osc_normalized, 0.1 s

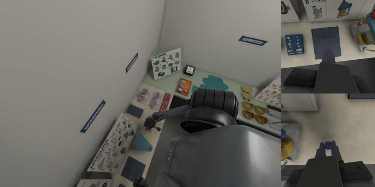R 184 -225 47, 0 0 -100, 18 -98 0, 21. L 126 148 145, 40 -10 -91, -25 -97 0, 0. Base. Camera 188 -58 1019, 21 -43 -88, -90 -43 0

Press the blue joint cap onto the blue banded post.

[0.002, 0.013, 0.127, 0.000, 0.000, 0.000, 1.00, 0.000, 0.000, 0.000, 0.000, 0.000, 0.000, 0.99, 0.000, 0.000, 0.000]
